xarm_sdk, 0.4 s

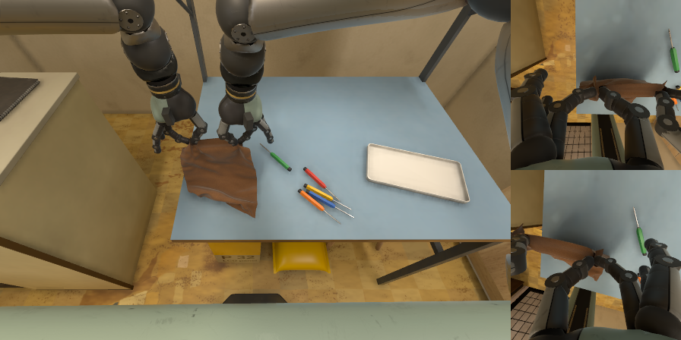R 523 38 146, 8 9 -99, 36 -93 -5, 0, tips 0 -11 145, 23 77 145, 0 4 147, -23 78 145. L 523 162 145, 0 -7 -100, 2 -100 7, 0, tips 0 11 143, 23 -77 145, 0 -6 143, -23 -78 145. Base. Camera 128 0 577, 57 -1 -82, -1 -100 0
right.set_servo_cartesian([522.5, 37.6, 145.6, -176.9, -6.0, 20.6])
right.set_gripper_position(0)
right.move_thumb(0.0, -11.2, 145.4)
right.move_index(23.0, 77.5, 145.1)
right.move_middle(0.0, 4.2, 147.4)
right.move_ring(-23.0, 77.9, 145.4)
left.set_servo_cartesian([522.6, 162.2, 145.1, 176.1, 0.2, 1.0])
left.set_gripper_position(0)
left.move_thumb(0.0, 11.4, 142.9)
left.move_index(23.0, -77.2, 144.9)
left.move_middle(0.0, -5.7, 142.5)
left.move_ring(-23.0, -77.8, 145.2)
base.move(0.0, 0.0, 0.0)

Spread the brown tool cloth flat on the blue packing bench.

right.set_servo_cartesian([472.9, 32.8, 198.7, -176.7, -4.4, 17.9])
right.move_thumb(0.0, 2.7, 138.5)
right.move_index(23.0, 78.1, 145.0)
right.move_middle(0.0, -18.3, 134.9)
right.move_ring(-23.0, 77.2, 145.8)
left.set_servo_cartesian([472.4, 157.1, 197.7, 176.8, 1.3, 1.0])
left.move_thumb(0.0, -10.4, 131.2)
left.move_index(23.0, -77.7, 144.9)
left.move_middle(0.0, 22.0, 124.8)
left.move_ring(-23.0, -78.0, 145.3)
base.move(0.0, -0.1, 0.0)
